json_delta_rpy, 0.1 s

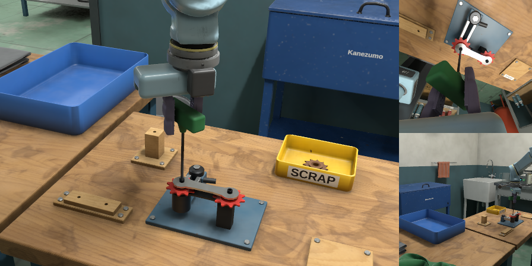R 531 -247 970, 0 1 -100, 64 -77 0, 26. Camera -14 -439 1272, 83 27 -48, 33 -94 4

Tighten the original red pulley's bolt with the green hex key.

{"arm": {"position": {"x": -0.8, "y": -0.4, "z": 0.0}, "rotation": {"roll": 0.0, "pitch": 0.0, "yaw": -5.5}, "grip": 0.00}}
